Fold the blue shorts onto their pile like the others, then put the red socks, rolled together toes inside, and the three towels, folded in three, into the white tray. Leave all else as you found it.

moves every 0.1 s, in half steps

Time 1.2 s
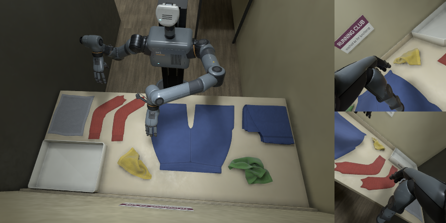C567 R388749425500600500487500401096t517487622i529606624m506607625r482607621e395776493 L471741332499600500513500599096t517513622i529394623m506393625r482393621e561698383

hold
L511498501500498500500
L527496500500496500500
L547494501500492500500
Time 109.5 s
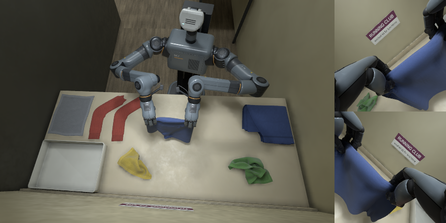C567 R475728333502599488511488401004t518542621i525562625m506562625r487556621e418730421 L524728330499599488513513598003t517459622i525441625m506439624r487444622e616707371

hold
hold
hold
hold
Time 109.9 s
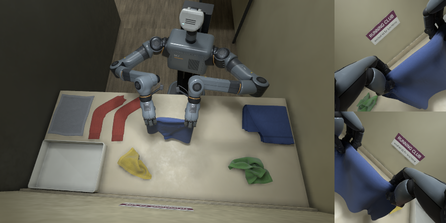C567 R475728333502599488511488401004t518542621i525562625m506562625r487556621e418730421 L524728330499599488513513598003t517459622i525441625m506439624r487444622e616707371

hold
hold
hold
hold
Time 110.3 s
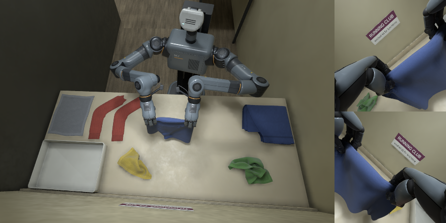C567 R475728333502599488511488401004t518542621i525562625m506562625r487556621e418730421 L524728330499599488513513598003t517459622i525441625m506439624r487444622e616707371

hold
hold
hold
hold
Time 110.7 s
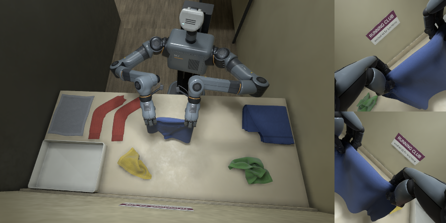C567 R475728333502599488511488401004t518542621i525562625m506562625r487556621e418730421 L524728330499599488513513598003t517459622i525441625m506439624r487444622e616707371

hold
hold
hold
hold
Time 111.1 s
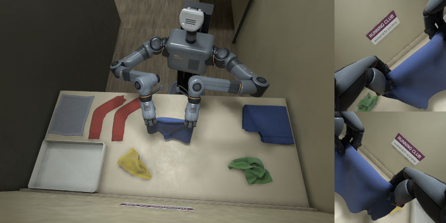C567 R475728333502599488511488401004t518542621i525562625m506562625r487556621e418730421 L524728330499599488513513598003t517459622i525441625m506439624r487444622e616707371

hold
hold
hold
hold
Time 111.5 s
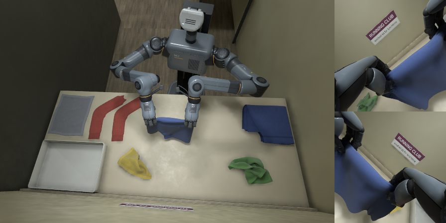C567 R475728333502599488511488401004t518542621i525562625m506562625r487556621e418730421 L524728330499599488513513598003t517459622i525441625m506439624r487444622e616707371

hold
hold
hold
hold
